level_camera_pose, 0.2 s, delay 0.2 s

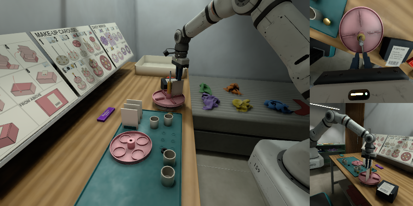R 144 318 857, 0 100 0, -37 0 93, 13. Camera 483, 1 50 87, 100 -2 0
R536580464500600500463500593013

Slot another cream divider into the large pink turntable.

R529577447500600500474500597016
